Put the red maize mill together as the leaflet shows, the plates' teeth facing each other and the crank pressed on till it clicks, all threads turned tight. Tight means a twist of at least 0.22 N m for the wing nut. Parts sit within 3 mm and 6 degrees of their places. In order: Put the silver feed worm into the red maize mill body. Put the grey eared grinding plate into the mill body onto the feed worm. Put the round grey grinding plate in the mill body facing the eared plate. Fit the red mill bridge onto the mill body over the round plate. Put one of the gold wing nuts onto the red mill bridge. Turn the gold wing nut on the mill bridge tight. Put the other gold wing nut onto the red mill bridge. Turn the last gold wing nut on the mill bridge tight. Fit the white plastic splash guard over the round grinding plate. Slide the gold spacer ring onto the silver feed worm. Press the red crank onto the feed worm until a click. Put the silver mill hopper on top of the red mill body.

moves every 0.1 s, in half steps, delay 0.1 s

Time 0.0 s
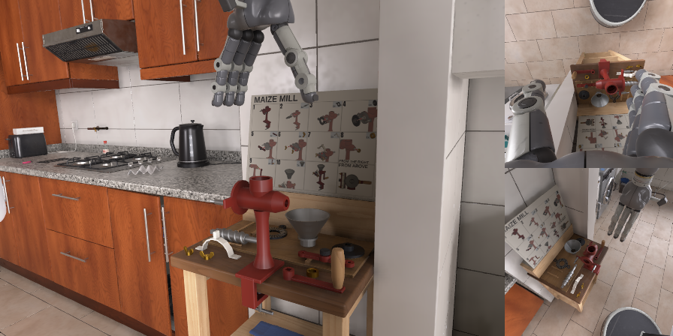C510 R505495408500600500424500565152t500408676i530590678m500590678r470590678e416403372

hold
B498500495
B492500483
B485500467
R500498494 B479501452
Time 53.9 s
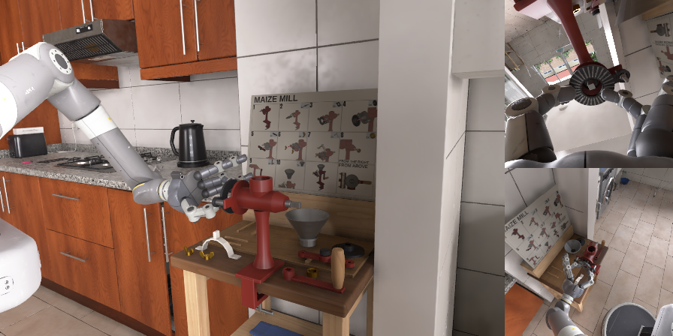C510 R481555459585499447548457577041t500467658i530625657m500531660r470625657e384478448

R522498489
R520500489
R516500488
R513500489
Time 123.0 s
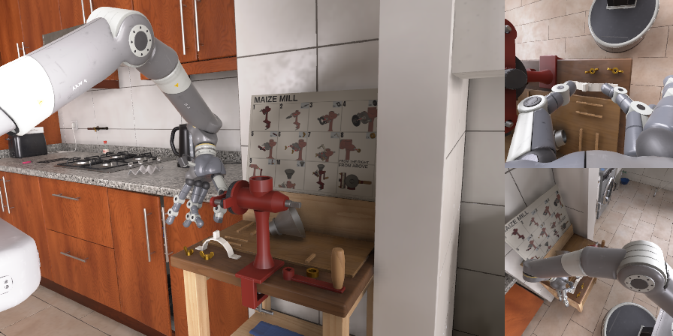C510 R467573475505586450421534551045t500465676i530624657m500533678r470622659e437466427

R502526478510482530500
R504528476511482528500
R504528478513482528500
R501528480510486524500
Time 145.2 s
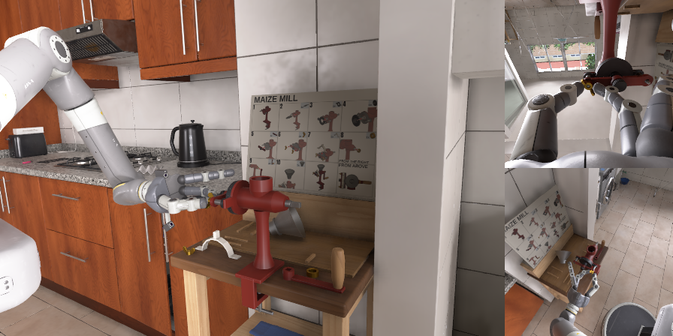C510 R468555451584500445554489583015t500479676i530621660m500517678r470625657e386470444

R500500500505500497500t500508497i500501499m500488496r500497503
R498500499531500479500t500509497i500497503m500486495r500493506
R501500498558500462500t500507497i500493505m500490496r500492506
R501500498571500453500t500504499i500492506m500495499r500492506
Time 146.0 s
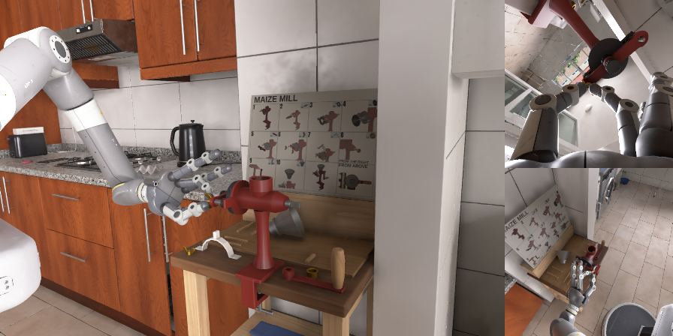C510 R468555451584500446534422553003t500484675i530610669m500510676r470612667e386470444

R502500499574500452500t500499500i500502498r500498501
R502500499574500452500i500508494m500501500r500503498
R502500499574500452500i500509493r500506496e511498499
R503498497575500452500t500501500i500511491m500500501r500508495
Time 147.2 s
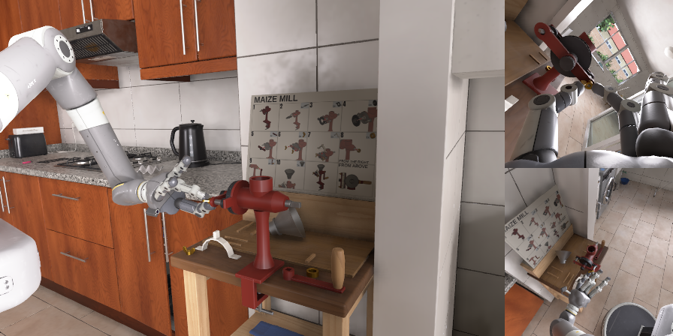C510 R468555451584500446464425445013t500480676i530610669m500516678r470609669e388470444

R505500497495500505500i500508494r500506496
R505500497485500510500t500502499i500504497m500498499
Rt500501500i500499501m500499500r500499501
R502500499498500501500t500499500i500496503m500501500r500496503
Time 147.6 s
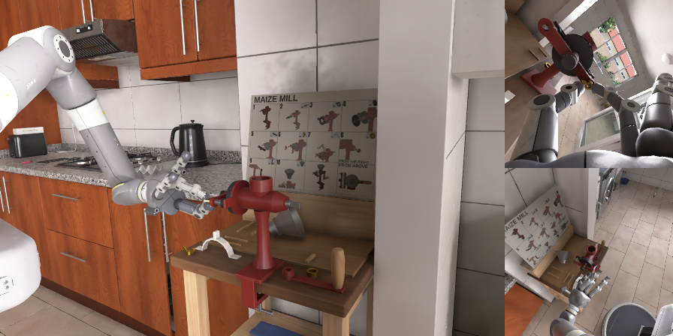C510 R468555451584500446468420450012t500480676i530617663m500515678r470614666e388470444

Rt500497500m500503500
Rt500495500m500504500
Rt500495500m500504500
R502500499r500499500
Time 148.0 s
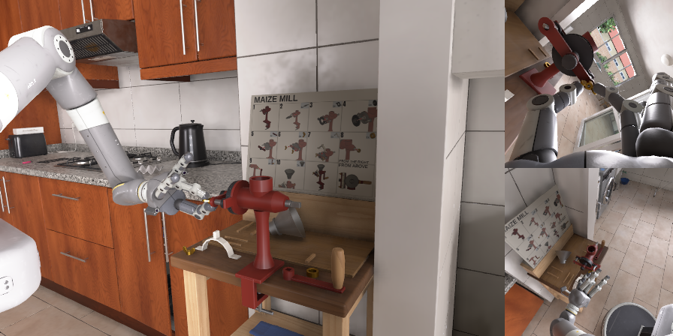C510 R468555451584500446468419451018t500477676i530613666m500519678r470610668e388470444

hold
R498500501i500505496m500504500r500507495
R490500507497500503500i500508493m500503500r500512492
R480500513493500504500t500498500i500509493m500505500r500512491
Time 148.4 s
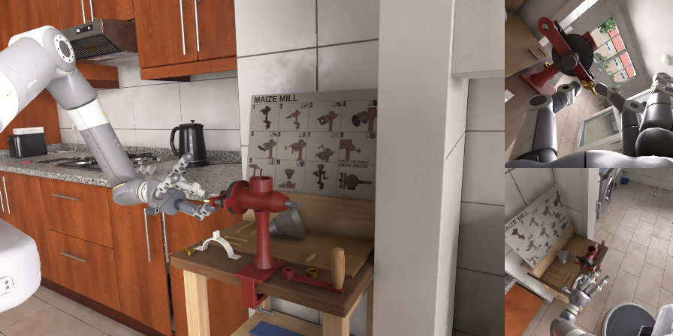C510 R468555451584500446468419451024t500474676i530615665m500522678r470612667e388470444

R470500519490500506500i500507494m500503500r500509493
R465500521487500509500
R475498514i500502498r500503497
Rr500501499
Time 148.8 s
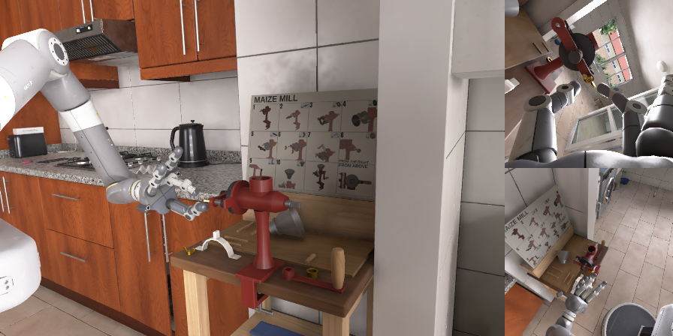C510 R462555455584500446473414458029t500473676i530623658m500525678r470624658e384471445

R502500501i500501499r500501499
R502500501r500504496
R500500500498500501500t500496500m500504500r500504497
R498502501493498509500t500492500m500508500
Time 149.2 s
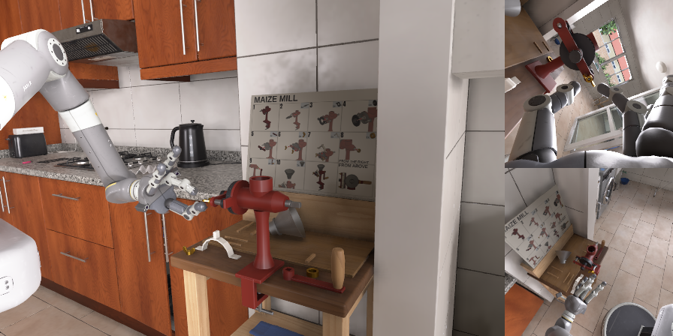C510 R461555456584500446473413458030t500473676i530624657m500526678r470623659e384471445

R498504501489496518500m500507500r500502498
R497506503483496524500
R497508503480494528500
R496508505481494530500
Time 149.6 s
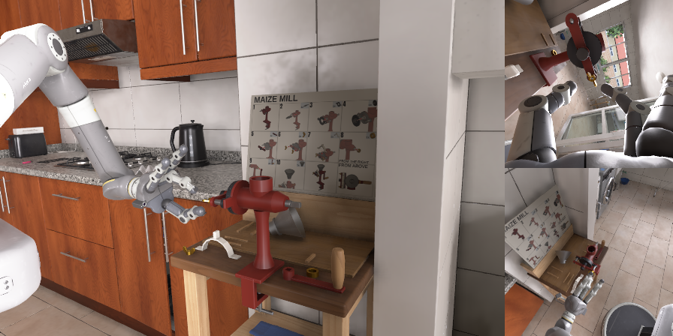C510 R461556456585507448487406467044t500465676i530624657m500533678r470625657e385468443

R495506503481492530500e521472483
R495506503479490530500
R496508505479490530500
R496508505482490528500
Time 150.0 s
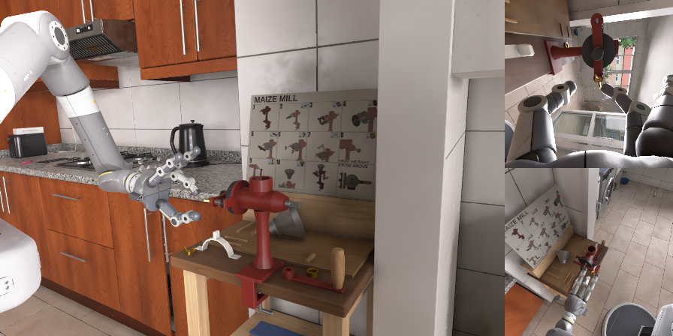C510 R460558457585518451511402482045t500465676i530624657m500533678r470625657e388463440

R495508503482490528500
R497506503480488528500
R497508503480486528500
R497508503482486526500
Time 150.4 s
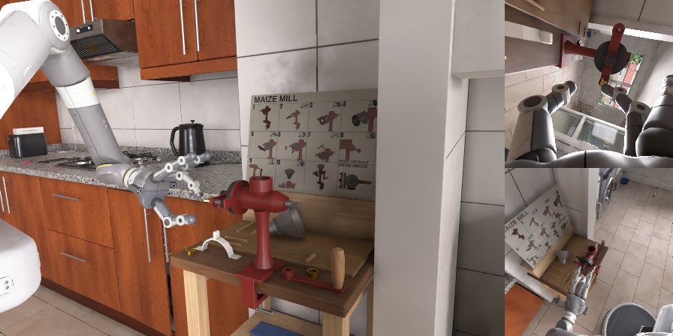C510 R459560459584529455533405499045t500465676i530624657m500533678r470625657e391458436

R497506503482486526500
R497506503482484526500
R495508503482482526500
R497508503482482526500
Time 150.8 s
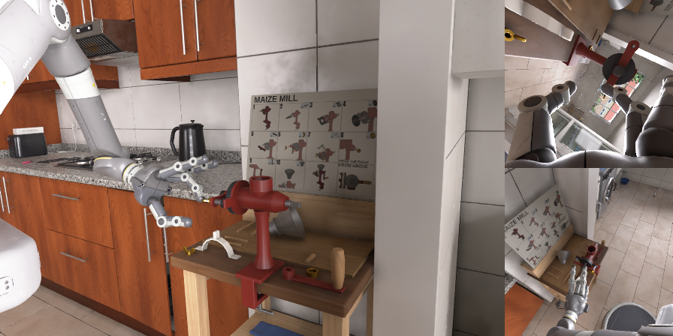C510 R458562459583540460550415518045t500465676i530624657m500533678r470625657e394453432

R497506503480482526500
R497508503481480524500
R497508503483480524500
R497508503483480524500
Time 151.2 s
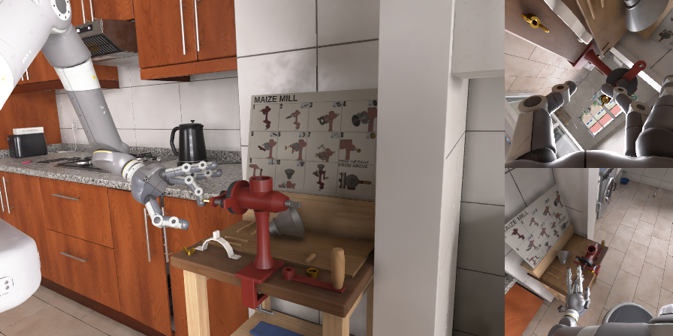C510 R457565460579550466561430538045t500465676i530624657m500533678r470625657e397449428

R497508503483478522500
R497508503485478523500
R497506503485476523500
R497508503483476522500
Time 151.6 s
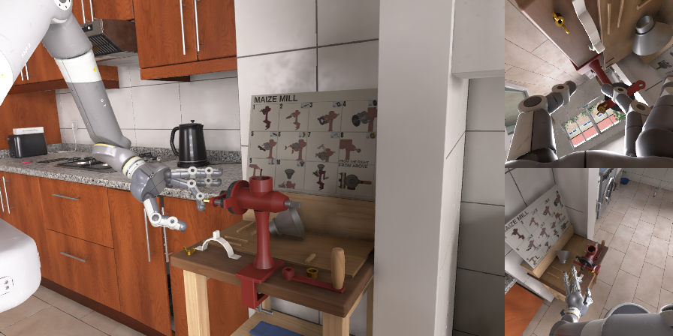C510 R456566461575560472563447556045t500465676i530624657m500533678r470625657e400445424

R497508503484476520500
R497508503486474521500
R499506502488476520500
R499504502492486512500
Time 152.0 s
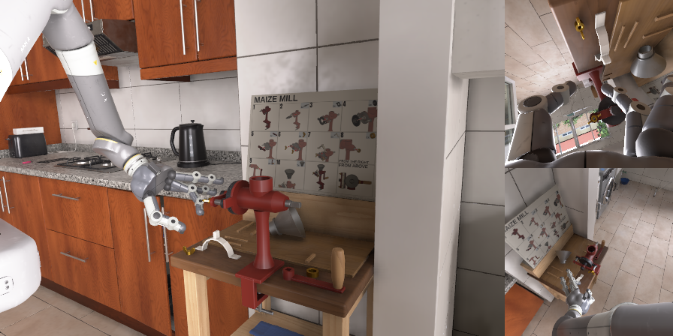C510 R455568462570568478558465574045t500465676i530624657m500533678r470625657e403442419

hold
hold
hold
R501498498
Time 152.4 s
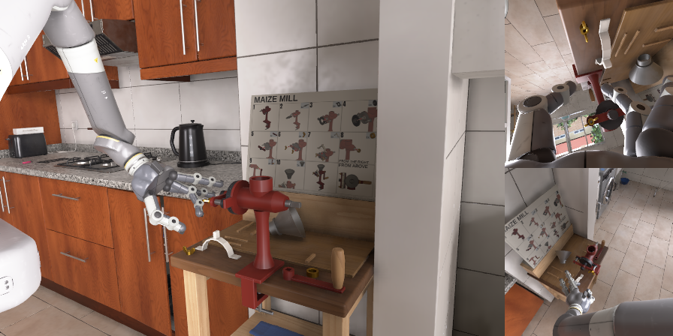C510 R455569463568570479556469577045t500465676i530624657m500533678r470625657e404441418

hold
R499502502497492503500
R499506502490482512500
R498508501487474517500
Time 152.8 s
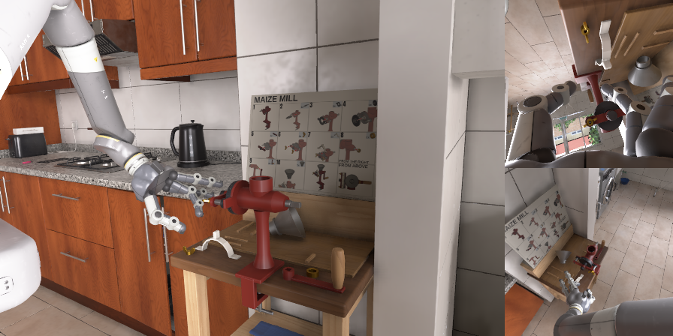C510 R455569463567572481553472580045t500465676i530624657m500533678r470625657e404441417

R498508501489472518500
R497508503489470518500
R497508503489470518500e522490479
R497508503489470518500
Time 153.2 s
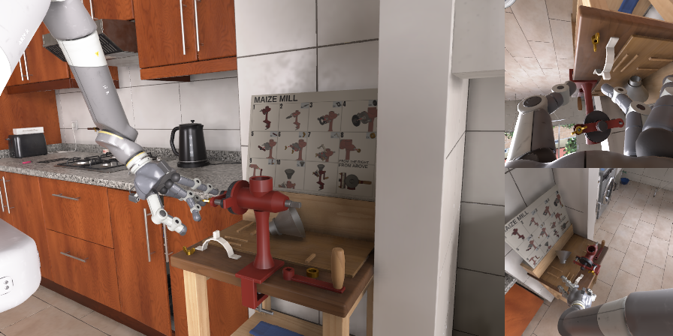C510 R454571464561579488536486592045t500465676i530624657m500533678r470625657e407438413

R499508502489470516500
R499508502489470516500
R497508503491468516500
R499508504492468514500
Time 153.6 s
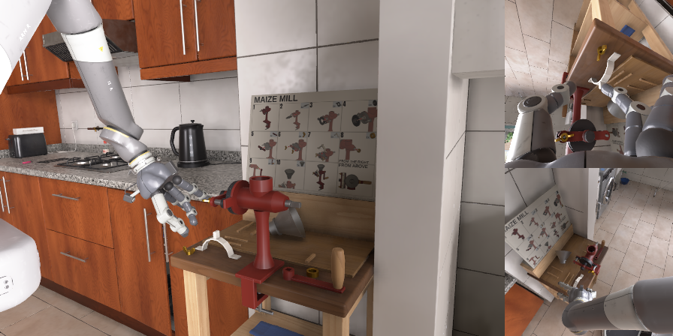C510 R454573464553585494515498599045t500465676i530624657m500533678r470625657e411436409

R499508502492468512500
R497508503494468513500
R497508503494466513500
R499508502494466513500
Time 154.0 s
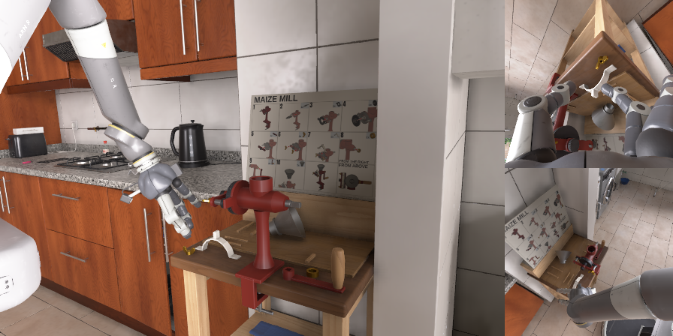C510 R453575465546589501492503600045t500465676i530624657m500533678r470625657e414435405

R499508502494466513500
R499508502495466511500
R499508504497466510500
R499510504497466510500
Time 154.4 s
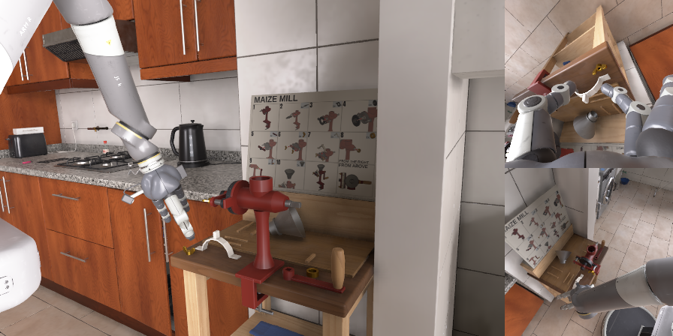C510 R452577466535593509462506592045t500465676i530624657m500533678r470625657e418434401

R499510502497466510500
R499510502500466508500
R499508504500466508500
R499508504500464508500
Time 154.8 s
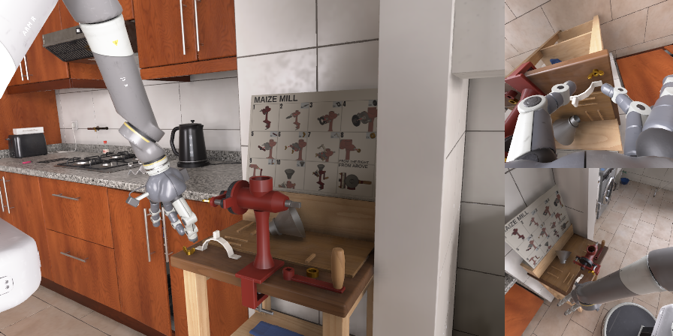C510 R452580467526595516439504579045t500465676i530624657m500533678r470625657e423434398

R499508502502464507500
R499508502502466507500
R499510502502466507500
R501512504503468505500
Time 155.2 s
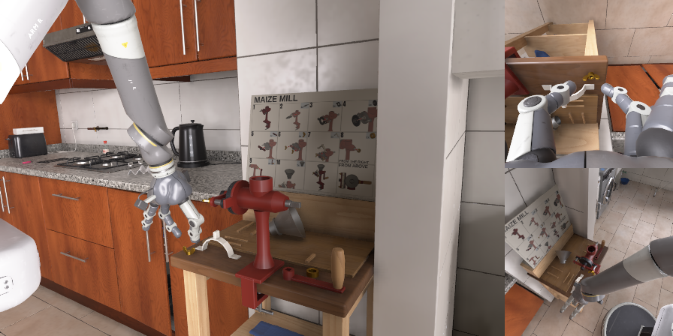C510 R451581468517596521421501562045t500465676i530624657m500533678r470625657e431436394

R501514504503476505500
R499514504503484503500
R501512504
R499508502500498500500
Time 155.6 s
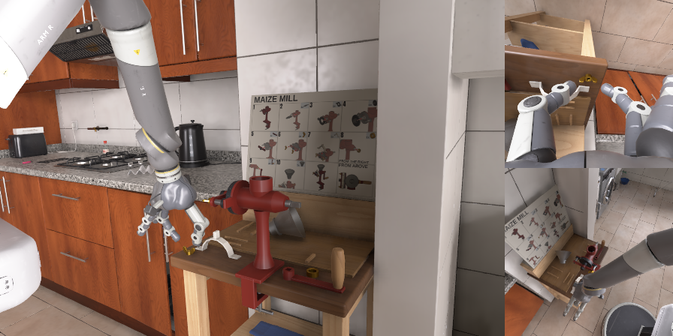C510 R451584469510596526411497545045t500465676i530624657m500533678r470625657e439439391

hold
hold
hold
hold
R502508501
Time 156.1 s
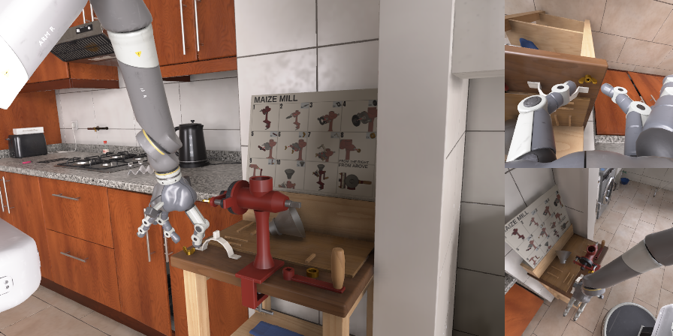C510 R451585469510596526411497545045t500465676i530624657m500533678r470625657e439440392

R501514502
R503518505500502500500
R502520507
R501518504
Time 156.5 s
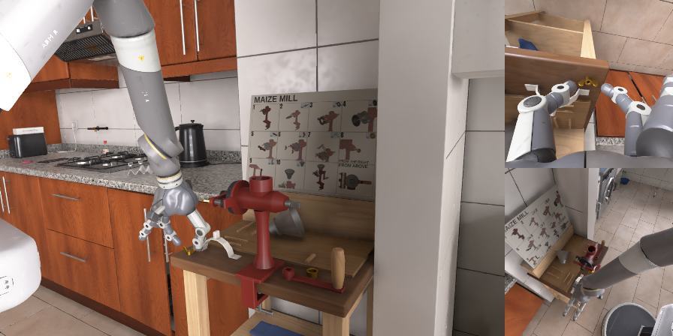C510 R452588470510596526411497546045t500465676i530624657m500533678r470625657e440441394

R499512502
R502506501
R500504500
hold
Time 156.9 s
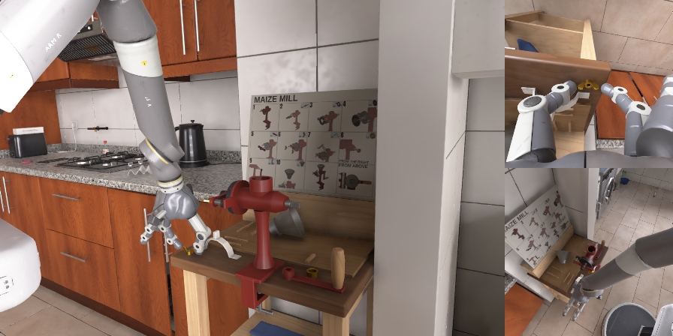C510 R452591470510596526411497546045t500465676i530624657m500533678r470625657e440443397

hold
R500500500
Rt500506500m500495500
hold
Rm500495500
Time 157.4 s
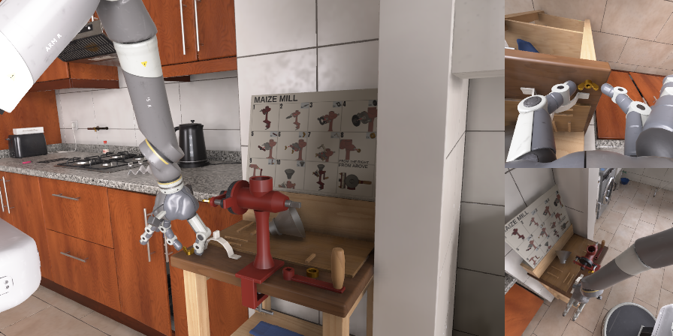C510 R452591471510596526411497546044t500465676i530624657m500532678r470625657e440443397

Rt500505500m500495500
Rt500511496i500498502m500484495r500497503
Rt500522492i500493506m500468487r500493506
Rt500526489m500462482r500493506
Rt500522491i500492506m500466485r500493506
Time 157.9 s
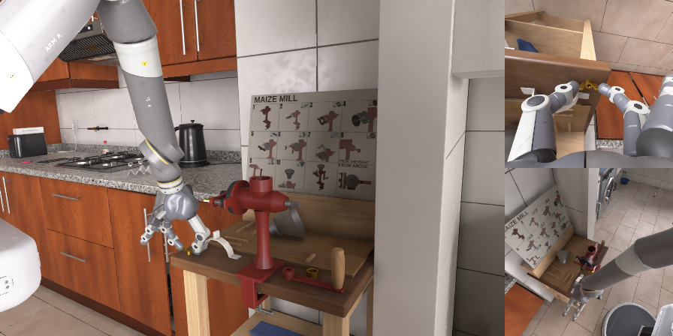C510 R452591471510596526411497546033t500471676i530622659m500528678r470623659e440443397

Rt500522492i500492506m500466486r500492506
Rt500521493i500492506m500467487r500492506
Ri500492505r500492506
R500496500i500492505m500468487r500492505
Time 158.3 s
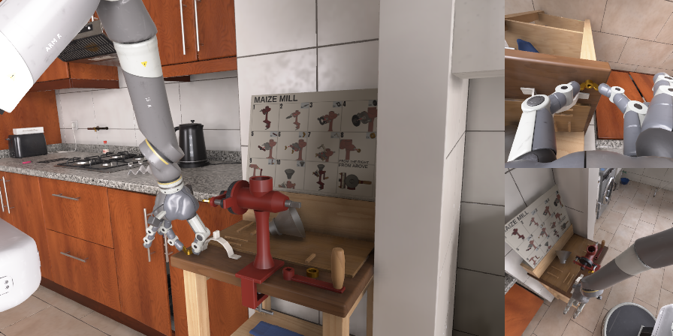C510 R452591471510596526411497546032t500472675i530614666m500527678r470615665e440443397

R501490498t500520493i500492505
R499482496i500492505m500469488r500497502
R497476495498502499500i500492504r500496502
R499472496496508499500
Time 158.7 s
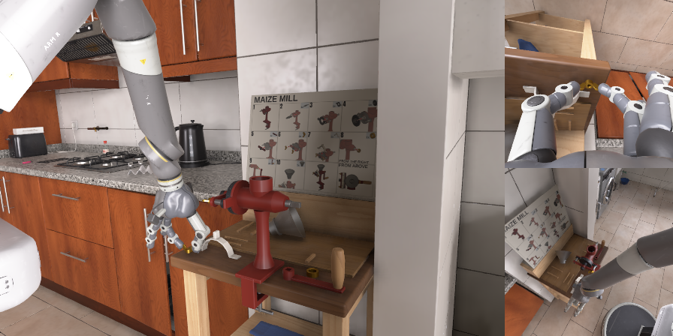C510 R452590470510596526411497546032t500472675i530605672m500527678r470605671e439442396

R501474498495516496500e480486497
R506480500494524492500i500496501r500497502e470488512
R510484503493530490500t500519493r500496502
R509486507491534489500
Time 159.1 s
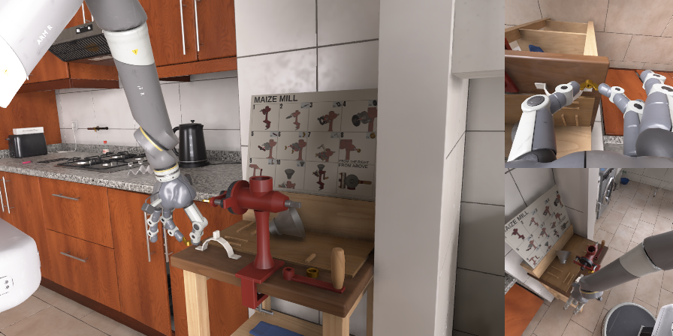C510 R453583469516597521417501556032t500472675i530597675m500527678r470602673e435439395

R510486507491534487500r500499500
R510488507492534485500r500499500
R509486507494534484500r500498500
R509488505494534484500
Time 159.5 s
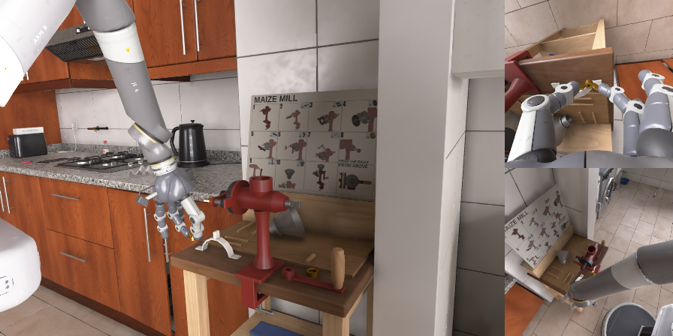C510 R455581470528595509435512575032t500472675i530594676m500527678r470599675e428438402

R511488505497534482500r500497501
R510488507497534482500
R509488507497532482500
R509488507497532481500
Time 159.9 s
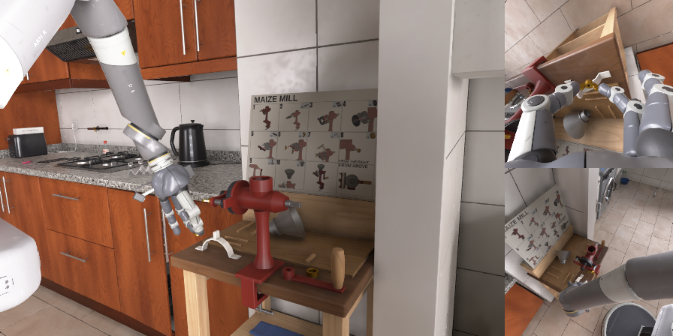C510 R457578471539592499455520587032t500472675i530594676m500527678r470596675e422440409

R511488505500532479500
R511488505500532477500
R510488507500530477500
R509490507500528477500
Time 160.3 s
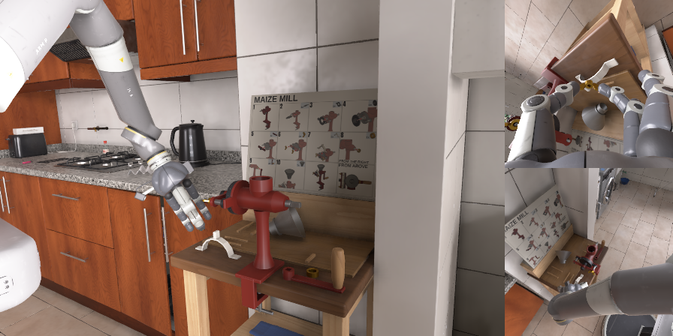C510 R460575472550585486482526595032t500472675i530594676m500527678r470595676e417443417

R511490505503528476500
R511488505503528476500
R510488507503528474500
R507492506503520480500
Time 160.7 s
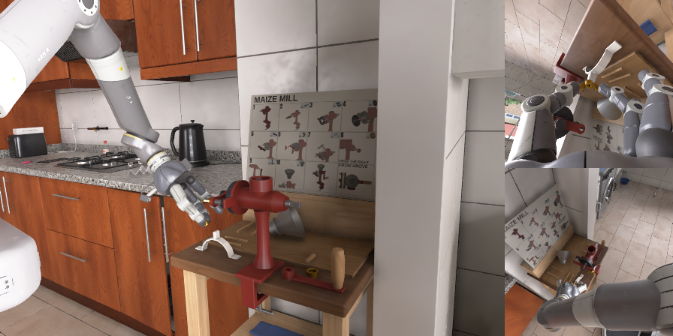C510 R463572473561575473512525596032t500472675i530594676m500527678r470595676e412448424

R503496503501508490500
R501498498
hold
hold
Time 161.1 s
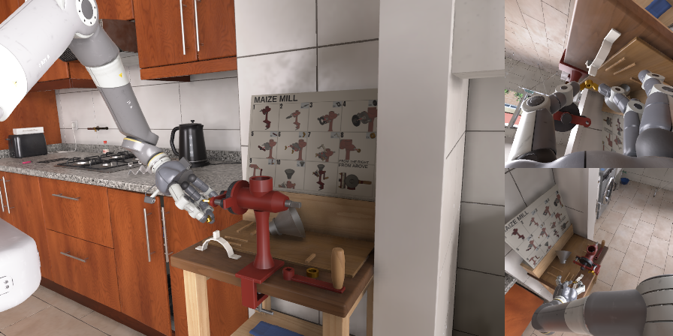C510 R464571474565569468523522595032t500472675i530594676m500527678r470595676e410451428

R506496502501512488500
R512490503504522476500
R510490509506524472500
R510488507506524471500
